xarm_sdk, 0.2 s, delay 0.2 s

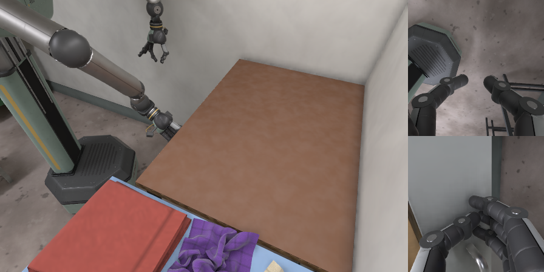R 640 -337 712, 71 -43 -56, -49 28 -83, 0, tips 0 -3 143, 23 0 146, 0 9 149, -23 1 145. L 531 109 853, -7 -11 -99, 86 -51 0, 19, tips 0 19 145, 23 -103 129, 0 -18 147, -23 -101 131. Base. Camera 688 -1056 1429, 4 71 -70, 100 -7 -2
right.set_servo_cartesian([640.3, -337.3, 711.5, -124.1, -0.7, -120.8])
right.set_gripper_position(0)
right.move_thumb(0.0, -2.9, 142.5)
right.move_index(23.0, 0.2, 145.6)
right.move_middle(0.0, 9.0, 148.6)
right.move_ring(-23.0, 0.5, 145.4)
left.set_servo_cartesian([531.4, 109.2, 852.9, 180.0, 7.4, 59.2])
left.set_gripper_position(131)
left.move_thumb(0.0, 19.3, 144.9)
left.move_index(23.0, -102.7, 128.7)
left.move_middle(0.0, -17.9, 146.5)
left.move_ring(-23.0, -100.8, 130.9)
base.move(0.0, 0.0, 0.0)

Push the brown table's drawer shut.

right.set_servo_cartesian([648.0, -342.5, 711.2, -124.0, -0.7, -120.8])
right.move_thumb(0.0, -0.8, 141.6)
right.move_index(23.0, 0.1, 145.7)
right.move_middle(0.0, 0.8, 145.4)
left.set_servo_cartesian([531.8, 109.0, 852.9, 180.1, 7.5, 59.2])
left.set_gripper_position(137)
left.move_thumb(0.0, 20.1, 145.0)
left.move_index(23.0, -102.8, 128.6)
left.move_middle(0.0, -18.7, 146.6)
left.move_ring(-23.0, -103.1, 129.4)
base.move(-0.1, 0.0, 0.0)
